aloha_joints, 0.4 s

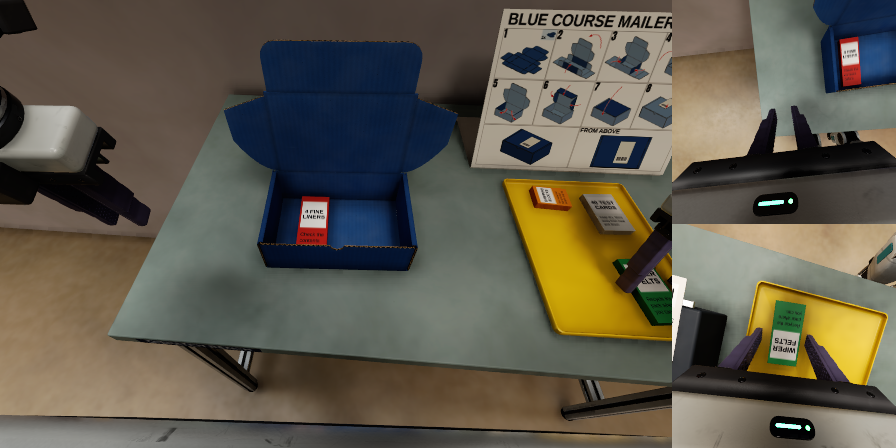R joints 102 71 -123 79 -81 85 3, 384 -520 23, -26 -1 -97, -6 100 0, 80. L joints 104 72 -87 135 92 -92 63, 374 273 192, 26 0 -97, 0 -100 0, 28. Torso joints 387. Base. Head 2 54. Camera 143 2 497, 59 2 -81, 3 -100 0
[1.822, 1.259, -1.514, 2.353, 1.601, -1.606, 1.098, 0.22, 1.772, 1.232, -2.139, 1.387, -1.413, 1.477, 0.044, 0.63, 0.387, 0.000, 0.000, 0.000, 0.028, 0.940]

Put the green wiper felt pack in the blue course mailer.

[1.822, 1.259, -1.514, 2.352, 1.601, -1.606, 1.097, 0.22, 1.771, 1.232, -2.139, 1.387, -1.413, 1.476, 0.044, 0.34, 0.387, 0.000, 0.000, 0.000, 0.029, 0.937]
